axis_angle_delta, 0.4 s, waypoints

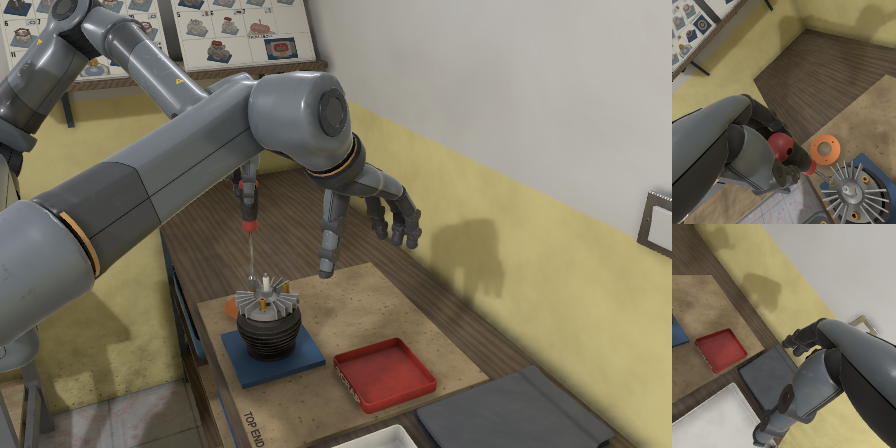R 515 -337 417, 0 1 -100, 94 35 0, 96, tips 17 -13 122, 29 106 123, 6 107 125, -18 107 121. L 494 51 354, 0 0 -100, -16 -99 0, 27, tips 16 -25 123, 26 -72 125, 6 -65 123, -13 -42 57. Base. Camera 223 -862 738, 40 81 -43, 89 -45 -2

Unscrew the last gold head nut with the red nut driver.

right position: 0.0 0.2 0.0; rotation: -0.86 -0.51 0.07 0.5; thumb: 0.0 0.0 0.0; index: 0.0 0.0 0.0; middle: 0.0 0.0 0.0; ring: 0.0 0.0 0.0
left position: 0.0 0.2 0.0; rotation: 0.00 0.00 -1.00 41.8; gripper: 3.9; thumb: 0.1 0.5 0.0; index: 0.0 -0.4 0.0; middle: 0.0 -0.9 0.1; ring: 0.0 0.1 0.5
base: 0.0 0.0 0.0
